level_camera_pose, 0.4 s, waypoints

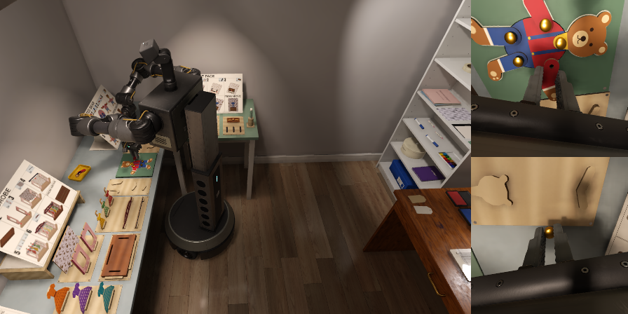R -676 1256 1475, 0 100 -1, -96 0 -28, 14. L -644 1282 1288, 0 100 0, -94 0 33, 20. Base. Camera 1318, 0 71 71, 100 0 0
R331814619500600499404500472014 L339821572500600500406500533020 B500500500

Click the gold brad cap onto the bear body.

R331814619500600499404500472000 L339825572500600500406500533000
